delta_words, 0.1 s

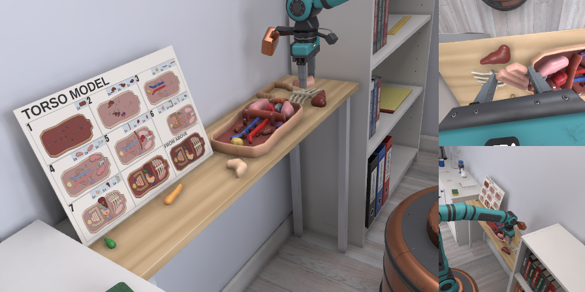R 212 453 1218, 0 100 1, -50 1 -87, 65. Camera 1292, -6 47 88, 99 13 0

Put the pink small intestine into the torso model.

R left 56 down 1 near 55 cw 15 close 2
